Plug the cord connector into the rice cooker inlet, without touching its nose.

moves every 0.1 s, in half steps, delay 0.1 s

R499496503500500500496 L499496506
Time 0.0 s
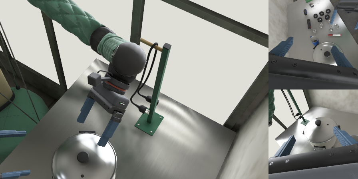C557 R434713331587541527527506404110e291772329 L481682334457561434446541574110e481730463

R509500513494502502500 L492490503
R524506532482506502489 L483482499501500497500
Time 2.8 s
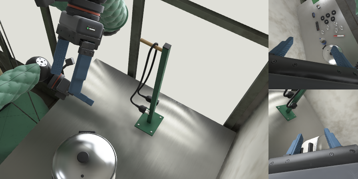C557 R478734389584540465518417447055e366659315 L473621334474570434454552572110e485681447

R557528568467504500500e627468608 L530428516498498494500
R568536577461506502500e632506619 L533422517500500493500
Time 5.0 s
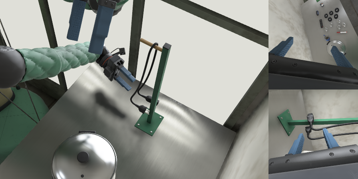C557 R513753421571515431521402501055e416668377 L483601338479571433457554572110e484662447

R522508490499496498500
R541514478
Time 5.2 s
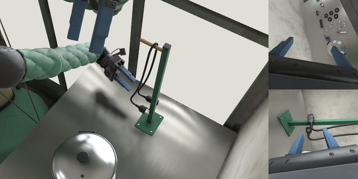C557 R515754420571514432521402501055e416668377 L483601338479571433457554572110e484662447

R556518465497500499500
R559516456494506499500
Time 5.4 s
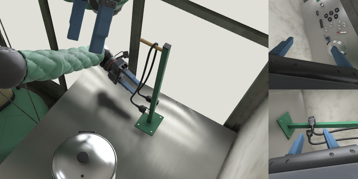C557 R520756418572514432520402502055e416669378 L483601338479571433457554572110e484662447

R552512451494514499500
R541506456497516499500
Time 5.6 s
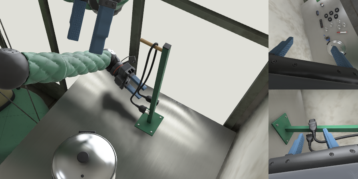C557 R526758413570512429520402504055e417672380 L483601338479571433457554572110e484662447

R527500465497510499500
R517500475500506500500
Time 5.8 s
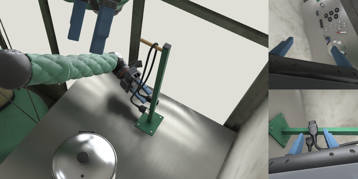C557 R531759408565511425520402503055e418677382 L483601338479571433457554572110e484662447

R509498484500502500500
R503496493
